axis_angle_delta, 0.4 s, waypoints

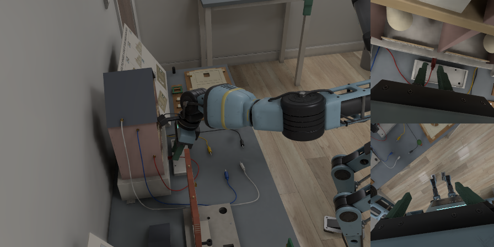R 360 67 447, 0 0 -100, 0 -100 0, 110. L 708 349 57, 35 13 -93, 35 -94 0, 26. Camera 412 1080 793, 26 -74 -62, -96 -27 -8

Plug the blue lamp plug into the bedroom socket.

right position: 0.0 0.0 0.0
left position: -4.8 0.4 2.3; rotation: 0.01 -0.01 -1.00 23.9; gripper: 2.9
